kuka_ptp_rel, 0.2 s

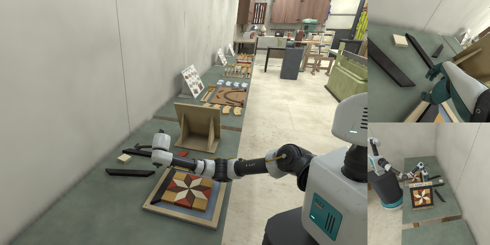R joints 37 46 84 -1 -110 75, 448 -630 77, -1 -8 -100, -13 -99 8, 39, tips 15 20 124, 23 74 125, 6 74 125, -10 41 66, -21 39 60. Torso joints 224. Base. Camera 616 283 745, -29 -85 -43, -95 31 1

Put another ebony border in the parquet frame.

PTP_REL {A1 -0.16, A2 0.17, A3 0.21, A4 0.23, A5 -0.07, A6 0.14}
GRIP(38.4)
SET_base({forward 40.0, left -0.9, turn_left 1.00})
